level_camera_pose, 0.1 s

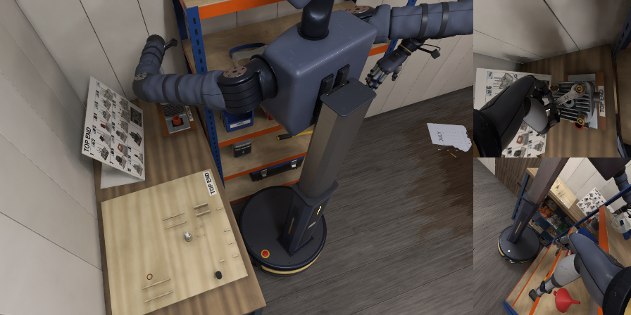R 581 893 949, 0 100 0, -88 0 -47, 96, tips 15 -12 123, 21 106 124, 4 106 125, -13 107 122, -28 104 102. L -374 936 1006, 20 91 -36, 77 -37 -51, 2, tips 18 -33 107, 19 -56 109, 6 -45 63, -10 -43 56, -22 -42 51. Base. Camera 1135, -3 83 55, 100 4 0
R645723487500600500412500453096t500500500i500500500m500500500r500500500l500500500 L406734502520591464577463449002t500500500i500500500m500500500r500500500l500500500 B500500500

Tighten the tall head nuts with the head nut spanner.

L406734502518591463575463445000t500494496i501505498l500501501
